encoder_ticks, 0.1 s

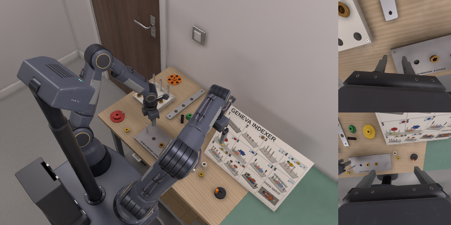R joints -11 17 3 87 -21 82 18, 454 -201 311, 0 0 -100, 0 -100 0, 110. L joints -10 38 -3 110 -29 38 12, 431 154 60, 0 -1 -100, -33 -94 1, 42. Torso joints 518. Base. Camera -132 -559 1292, 43 44 -79, 72 -69 0
1928,2241,2086,3033,1814,2981,2249,110,1934,2486,2010,3302,1714,2476,2188,42,518,0,0,2048

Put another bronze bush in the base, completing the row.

1927,2242,2086,3033,1814,2981,2250,110,2026,2471,2014,3257,1720,2504,2082,42,518,0,0,2048
